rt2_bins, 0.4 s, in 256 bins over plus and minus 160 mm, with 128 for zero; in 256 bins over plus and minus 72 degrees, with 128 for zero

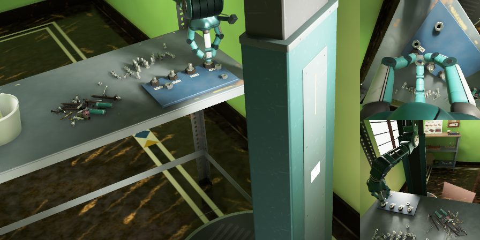R 296 -273 759, 0 0 -100, 34 94 0, 20, tips 0 -18 152, 16 9 152, -16 9 152. Base. Camera -648 1034 1566, 54 -65 -54, -81 -57 -12

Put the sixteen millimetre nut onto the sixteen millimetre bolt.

0 134 120 126 129 129 165 245 128 128 128 128 128 128 128 128 128 128 128 128
